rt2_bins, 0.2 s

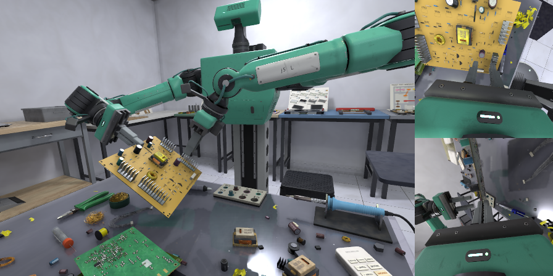R 592 -142 202, -14 79 -60, 9 -59 -80, 2. L 526 -10 181, 8 -55 -83, -99 -17 1, 28. Base. Camera 1018 289 333, -88 -43 -21, -43 90 -5

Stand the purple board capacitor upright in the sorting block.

0 128 128 128 128 128 128 255 135 117 123 119 127 128 191 128 128 128
